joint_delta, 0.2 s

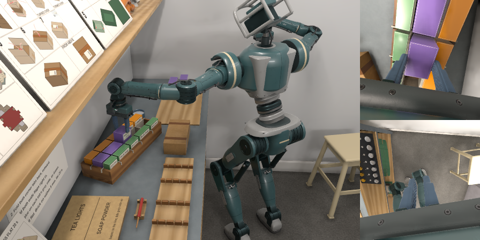R joints 99 64 -74 119 -75 109 73, 369 -274 251, 1 -1 -100, -27 -96 1, 15. L joints 85 122 -85 73 -88 92 -101, 83 741 143, -1 0 -100, 79 61 -1, 49. Torso joints 331. Base. Camera -1243 1093 943, 78 -38 -49, -45 -89 -3

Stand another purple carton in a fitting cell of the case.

R500500500500499500500500 L504500481503502485501492 B500500500
